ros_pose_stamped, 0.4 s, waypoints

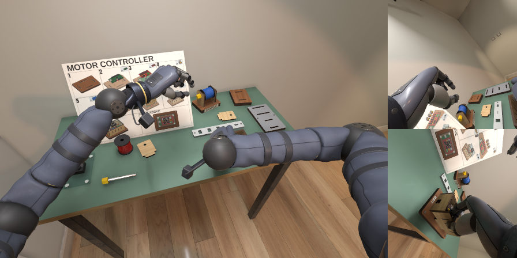R 470 -221 72, 7 -57 -82, 100 7 4, 1, tips 16 39 124, 23 55 125, 7 54 125, -10 42 56, -22 41 51. L 597 -114 243, 35 -68 -64, -29 57 -77, 5, tips 15 -32 124, 15 -62 126, 6 -44 74, -10 -40 66, -21 -39 60. Base. Head -14 46. Camera 129 -19 559, 68 -16 -71, -23 -97 0
right_pose: {position: {x: 0.4702, y: -0.2213, z: 0.0721}, orientation: {x: 0.653, y: 0.694, z: -0.194, w: 0.234}}
right_gripper: {position: 0.0010}
right_thumb: {thumb_x: 0.0155, thumb_y: 0.0386, thumb_z: 0.1239}
right_index: {index_x: 0.0230, index_y: 0.0550, index_z: 0.1250}
right_middle: {middle_x: 0.0070, middle_y: 0.0543, middle_z: 0.1251}
right_ring: {ring_x: -0.0100, ring_y: 0.0423, ring_z: 0.0559}
right_little: {little_x: -0.0217, little_y: 0.0411, little_z: 0.0508}
left_pose: {position: {x: 0.5972, y: -0.1139, z: 0.2425}, orientation: {x: -0.210, y: 0.881, z: -0.411, w: 0.101}}
left_gripper: {position: 0.0051}
left_thumb: {thumb_x: 0.0147, thumb_y: -0.0325, thumb_z: 0.1245}
left_index: {index_x: 0.0154, index_y: -0.0615, index_z: 0.1257}
left_middle: {middle_x: 0.0064, middle_y: -0.0437, middle_z: 0.0740}
left_ring: {ring_x: -0.0098, ring_y: -0.0403, ring_z: 0.0663}
left_little: {little_x: -0.0212, little_y: -0.0394, little_z: 0.0600}
base: {forward: 0.0000, left: 0.0000, turn_left: 0.000}
head: {pan: -0.236, tilt: 0.796}

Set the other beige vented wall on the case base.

right_pose: {position: {x: 0.4731, y: -0.2216, z: 0.0664}, orientation: {x: 0.644, y: 0.700, z: -0.196, w: 0.239}}
right_gripper: {position: 0.0005}
right_thumb: {thumb_x: 0.0173, thumb_y: 0.0539, thumb_z: 0.1177}
right_index: {index_x: 0.0217, index_y: 0.0475, index_z: 0.1221}
right_middle: {middle_x: 0.0061, middle_y: 0.0473, middle_z: 0.1214}
right_ring: {ring_x: -0.0103, ring_y: 0.0417, ring_z: 0.0561}
right_little: {little_x: -0.0214, little_y: 0.0411, little_z: 0.0507}
left_pose: {position: {x: 0.5972, y: -0.1141, z: 0.2426}, orientation: {x: -0.210, y: 0.881, z: -0.411, w: 0.101}}
left_gripper: {position: 0.0055}
left_thumb: {thumb_x: 0.0146, thumb_y: -0.0324, thumb_z: 0.1245}
left_index: {index_x: 0.0153, index_y: -0.0613, index_z: 0.1256}
left_middle: {middle_x: 0.0063, middle_y: -0.0429, middle_z: 0.0739}
left_ring: {ring_x: -0.0098, ring_y: -0.0404, ring_z: 0.0665}
left_little: {little_x: -0.0210, little_y: -0.0395, little_z: 0.0601}
